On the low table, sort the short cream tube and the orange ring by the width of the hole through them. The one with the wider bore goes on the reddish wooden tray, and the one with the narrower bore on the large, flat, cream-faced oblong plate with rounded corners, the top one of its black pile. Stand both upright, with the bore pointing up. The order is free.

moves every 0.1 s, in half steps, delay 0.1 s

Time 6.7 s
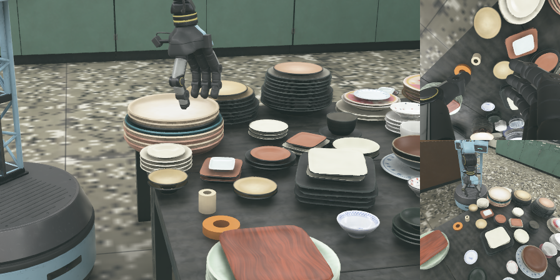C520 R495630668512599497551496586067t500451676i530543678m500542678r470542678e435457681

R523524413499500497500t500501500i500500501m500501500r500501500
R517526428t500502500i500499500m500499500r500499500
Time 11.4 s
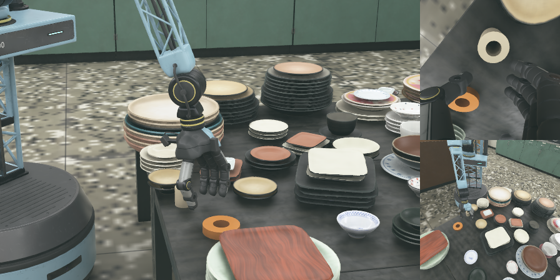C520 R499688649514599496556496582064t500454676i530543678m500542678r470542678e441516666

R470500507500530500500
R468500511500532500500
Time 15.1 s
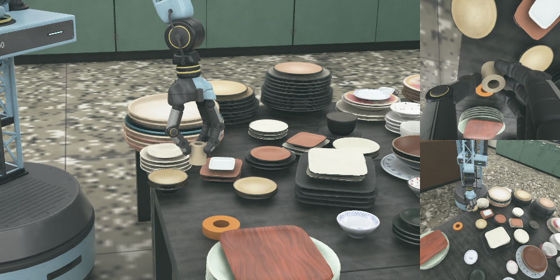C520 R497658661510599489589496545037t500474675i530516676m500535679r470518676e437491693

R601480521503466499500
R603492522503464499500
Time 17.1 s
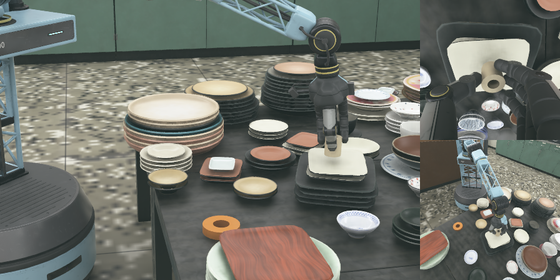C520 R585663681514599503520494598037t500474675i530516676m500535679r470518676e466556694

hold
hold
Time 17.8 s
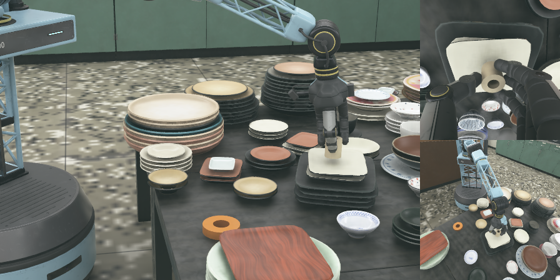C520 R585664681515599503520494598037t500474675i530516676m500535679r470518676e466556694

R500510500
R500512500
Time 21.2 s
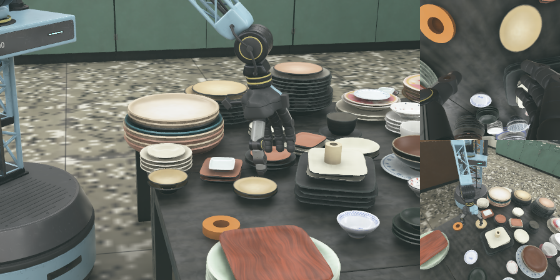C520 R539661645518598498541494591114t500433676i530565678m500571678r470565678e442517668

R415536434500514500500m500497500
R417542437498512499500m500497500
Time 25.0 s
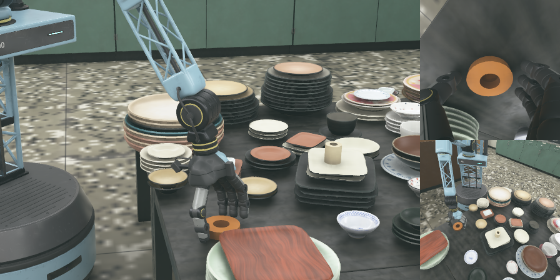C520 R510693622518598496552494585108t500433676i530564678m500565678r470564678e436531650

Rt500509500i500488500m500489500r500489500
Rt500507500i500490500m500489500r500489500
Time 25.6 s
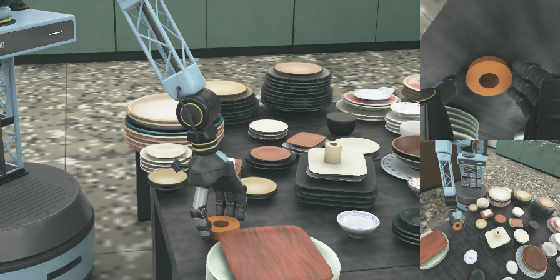C520 R510693622518598496552494585088t500442676i530550678m500553678r470550678e435530650

Rt500517499i500489499m500488500r500489499
Rm500489499
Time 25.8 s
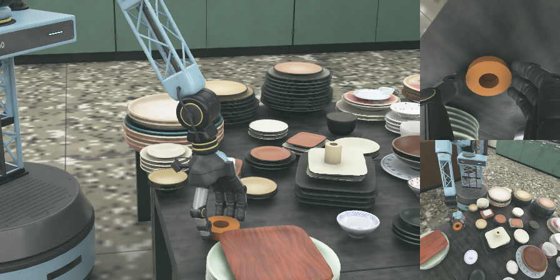C520 R510693622518598496552494585085t500444676i530546678m500552678r470547678e435530650

Rt500517499i500491499m500484499r500490499
R500498500t500517498i500493499m500483498
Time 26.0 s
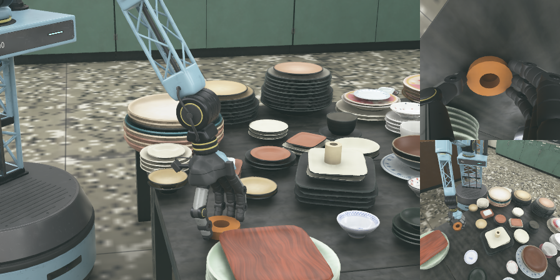C520 R510693622518598496552494585083t500446676i530541678m500552678r470545678e435530650

R500488500i500494499m500482498
R501474498m500483498
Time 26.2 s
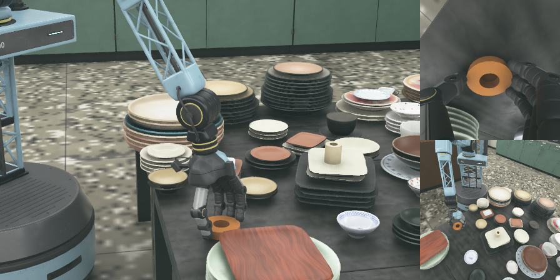C520 R510693622518598496552494585083t500445676i530540678m500552678r470544678e435530650

R503452495
R504434491
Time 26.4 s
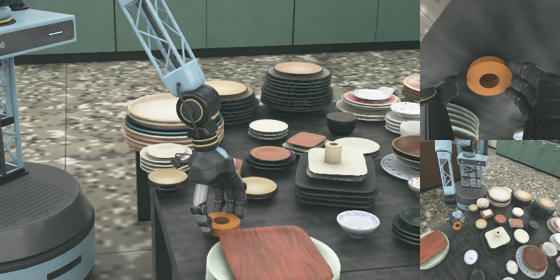C520 R510689621518598496552494585083t500445676i530540677m500552678r470544678e435529651

R506416478499504502500
R510408465499506502500
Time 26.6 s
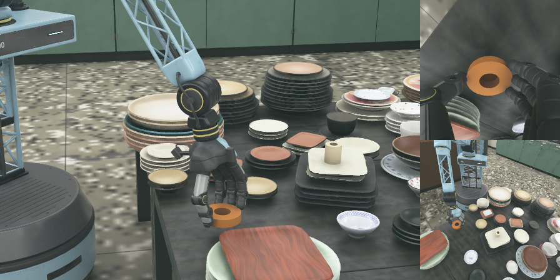C520 R511682620518598495552494585083t500445676i530540677m500552678r470544678e433524651

R517414446500506500500t500516499i500496500
R524430429500508500500
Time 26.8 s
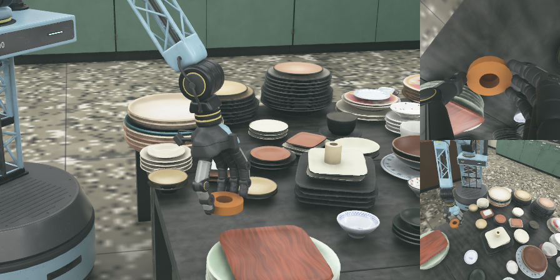C520 R512672616517598495554495584083t500445676i530540677m500552678r470544678e431519652

R528452416500510500500
R532470407500510500500
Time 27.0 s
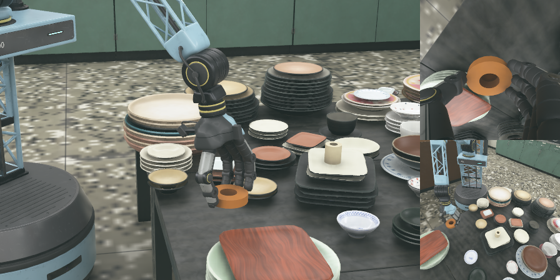C520 R515666608517598494557495582083t500445676i530540678m500552678r470544678e428517650

R533484400500510500500
R535494401500512500500
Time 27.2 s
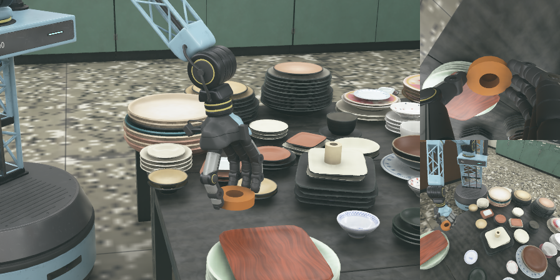C520 R518663599517598494559495580083t500445676i530540678m500552678r470544678e428521648

R533500400500512500500
R533504400498510499500
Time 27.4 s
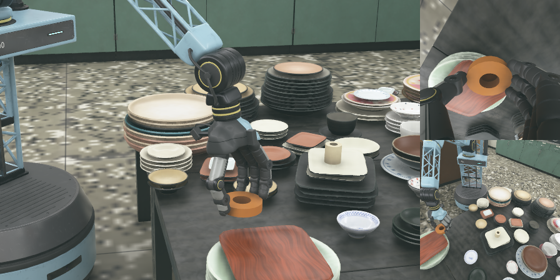C520 R522663589516598494563495578083t500445676i530540678m500552678r470544678e429528645

R531510409498506499500
R528518420498506499500
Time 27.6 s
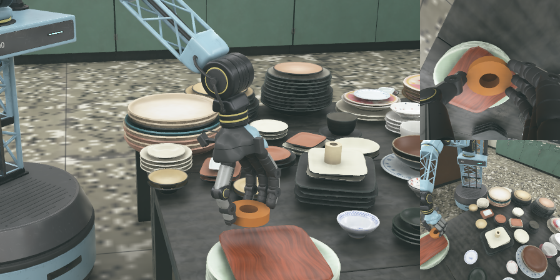C520 R525663578516599493565495576083t500445676i530540678m500552678r470544678e430537642

R523528435
R517534452
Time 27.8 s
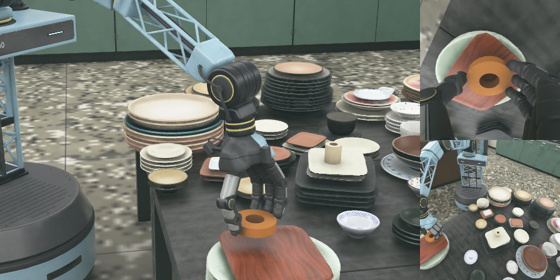C520 R527665570515599493567495574083t500445676i530540678m500552678r470544678e432549640

R511534472
R504528487
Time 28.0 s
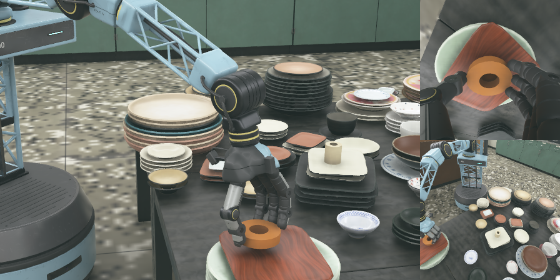C520 R529669566516599493567495574083t500445676i530540678m500552678r470544678e433559640

R502514496
hold
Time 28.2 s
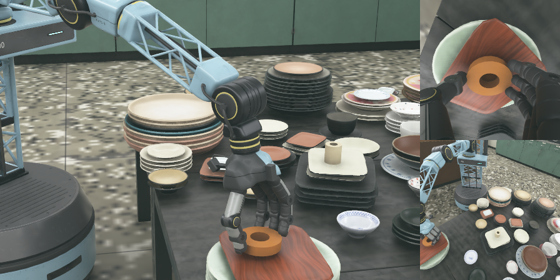C520 R529672565516598493567495574083t500445676i530540678m500552678r470544678e434565640

hold
hold
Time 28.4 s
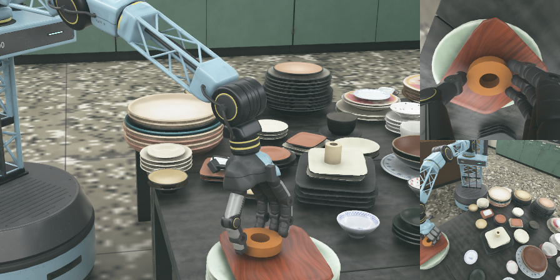C520 R529672565516598492567495574083t500445676i530540678m500552678r470544678e434565640

R500504500
R500508500
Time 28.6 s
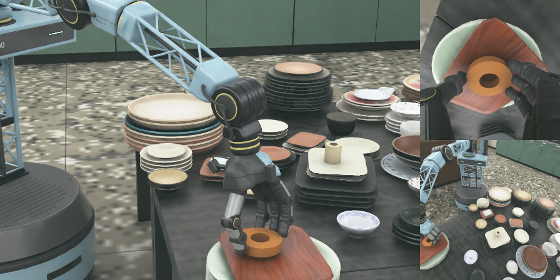C520 R529672565516598492567495574083t500445676i530540678m500552678r470544678e434565640

R500512500
R500512500
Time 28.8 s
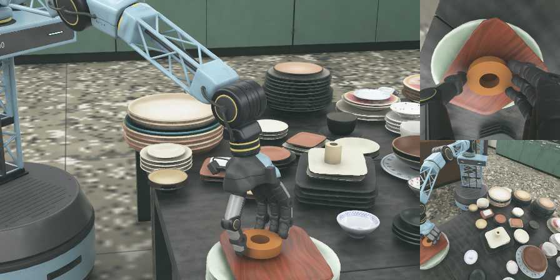C520 R529673565516598492567495574083t500445676i530540678m500552678r470544678e434566640

R500512500
R500498500
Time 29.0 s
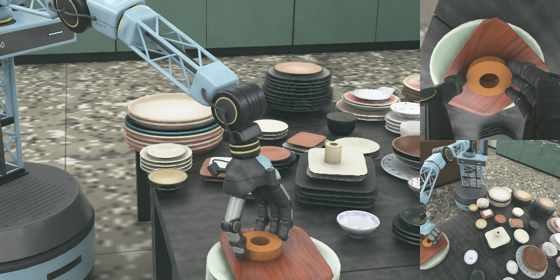C520 R530674565516598492567495574083t500445676i530540678m500551678r470544678e434567640

hold
hold
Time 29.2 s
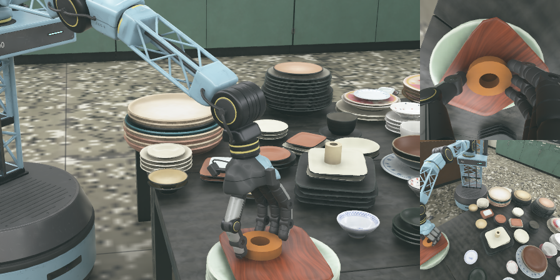C520 R530673565516598492567495574083t500445676i530540678m500551678r470543678e434567640

hold
hold
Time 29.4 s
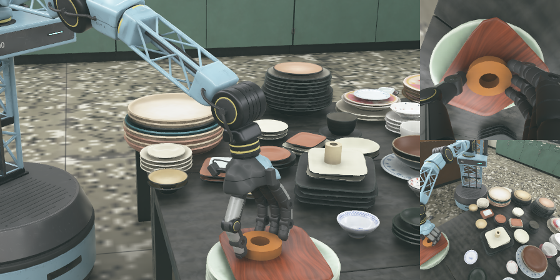C520 R530674565516598492567495574083t500445676i530540678m500551678r470543678e434567640

hold
Rt500513499i500497499m500488499r500494499
R499498502t500505500i500499500m500495500r500498500
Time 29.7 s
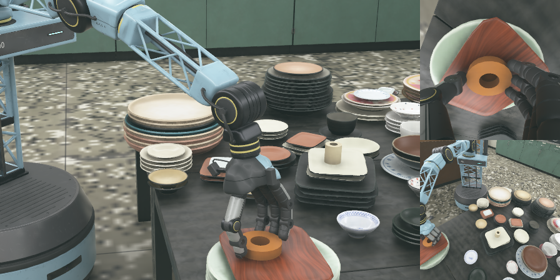C520 R529674565516598492567495574083t500445676i530540678m500551678r470543678e434567640

Rt500499500i500501500m500501500r500501500
R500498500
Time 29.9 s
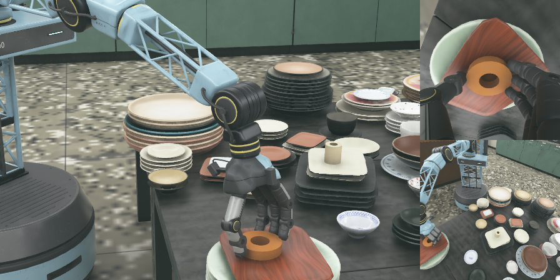C520 R529673565516598492567495574084t500444676i530540678m500552678r470544678e434566640

R500496500t500499500i500501500m500501500r500501500
R500494500i500501500r500501500
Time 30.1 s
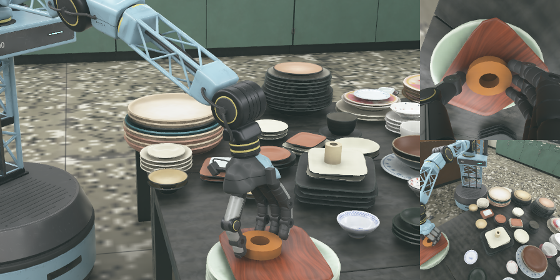C520 R529673565516598492567495574086t500443676i530540678m500553678r470545678e434566640

R500484500t500498500i500503500m500502500r500503500
R500476500t500494500i500508500m500506500r500508500
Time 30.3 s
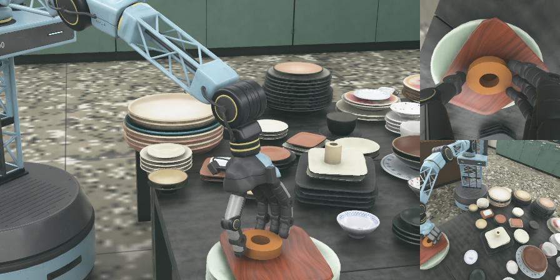C520 R529673565516598492567495574087t500443676i530541678m500553678r470545678e434566640

R499454502t500491500i500515500m500509500r500515500
R496438503t500489500i500520500m500511500r500516500
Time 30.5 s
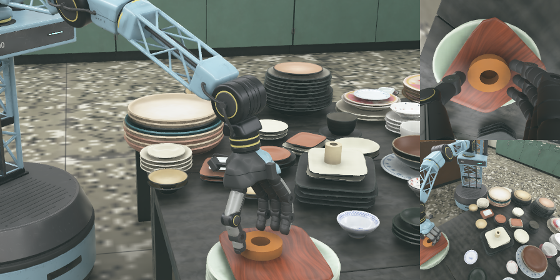C520 R529670566516598492567495574093t500440676i530545678m500556678r470549678e434564640

R488420510t500490500i500518500m500510500r500514500
R480414517t500494500i500511500m500505500r500508500
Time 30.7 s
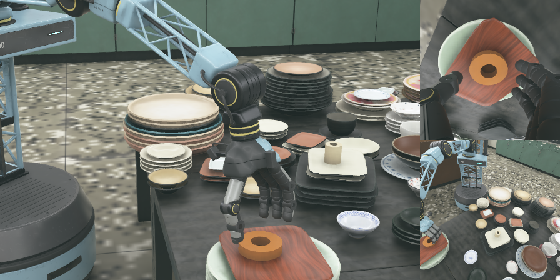C520 R529663566516598492567495574106t500434676i530558678m500563678r470560678e433558640

R469416527t500498500m500501500
R461428534t500501500
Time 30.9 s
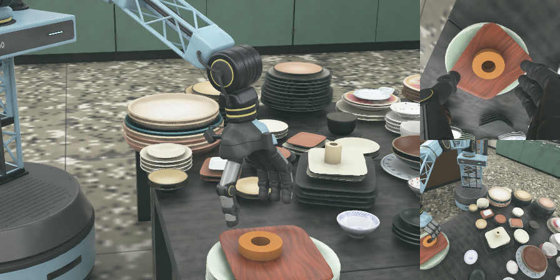C520 R527654568516598492567495574113t500430676i530565678m500566678r470565678e431547640

R463444535t500502500
R468456529
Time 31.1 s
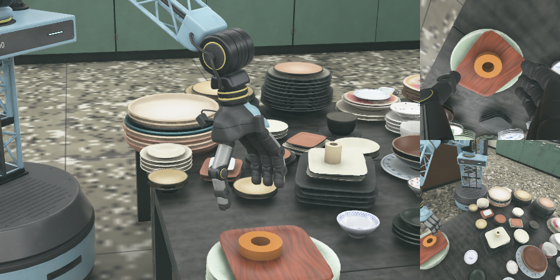C520 R522647572516598492567495574111t500431676i530565678m500566678r470565678e428534641

R479472521
R487480514
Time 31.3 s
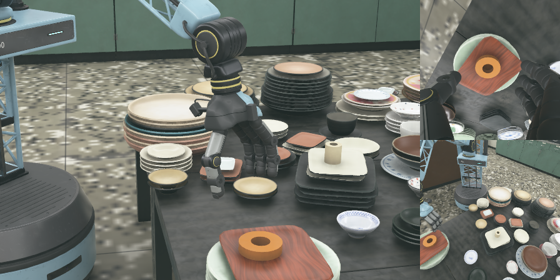C520 R519643574516598492567495574110t500432676i530565678m500566678r470565678e425526642

R495490506
hold
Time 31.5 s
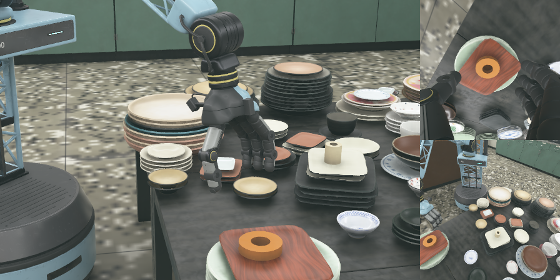C520 R518641575516598492567495574110t500432676i530565678m500566678r470565678e423523642

R500500500
hold
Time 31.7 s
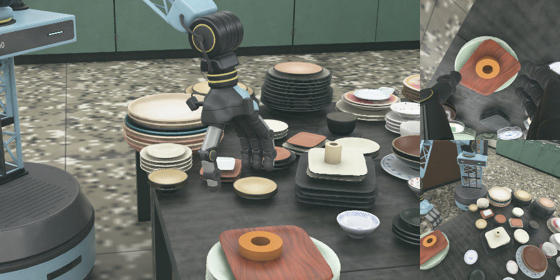C520 R518641575516598492567495574110t500432676i530565678m500566678r470565678e423522643

hold
hold
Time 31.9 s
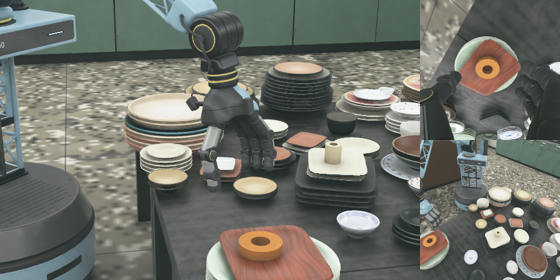C520 R518641576516598492567495574110t500432676i530565678m500566678r470565678e423522643

hold
hold
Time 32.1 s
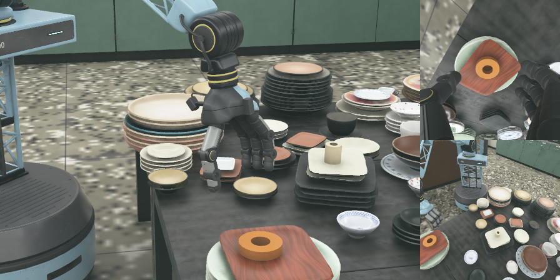C520 R518641576516598492567495574110t500432676i530565678m500566678r470565678e423522643

hold
hold
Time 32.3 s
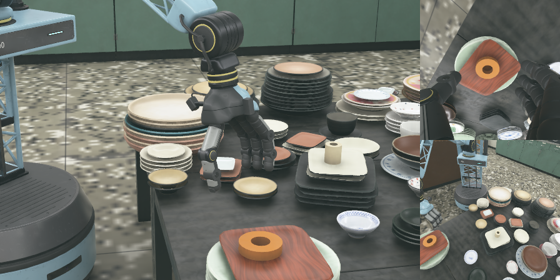C520 R518641576516598492567495574110t500432676i530565678m500566678r470565678e423522643

done
